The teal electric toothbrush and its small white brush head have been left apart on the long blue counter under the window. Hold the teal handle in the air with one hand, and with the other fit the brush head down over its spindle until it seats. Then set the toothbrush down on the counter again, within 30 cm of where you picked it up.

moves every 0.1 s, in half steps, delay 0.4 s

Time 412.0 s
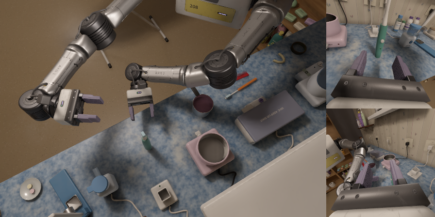C567 R451638306600500492492503400045e438645384 L476688318514520403401501486066e543649346

hold
hold
hold
hold
hold
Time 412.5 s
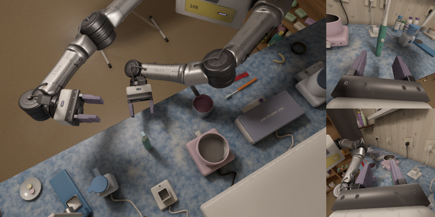C567 R451638306600500492492503400045e438645384 L476688320515520403401501485066e543649346

hold
hold
hold
hold
hold
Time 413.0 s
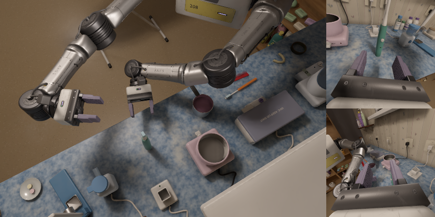C567 R451638306600500492492503400045e438645384 L476688320515520403401501485066e543649346

done
